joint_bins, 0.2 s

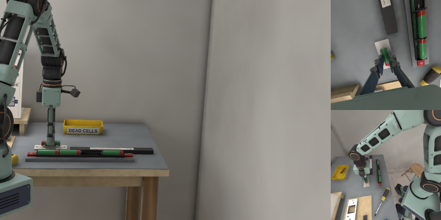R joints -5 22 21 110 -10 50 79, 441 177 38, -1 0 -100, -73 -68 1, 17. Torso joints 223. Base. Camera -875 -1145 566, 82 53 -22, 56 -83 6

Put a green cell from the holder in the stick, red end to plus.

129 124 129 126 130 134 126 0 128 128 128 128
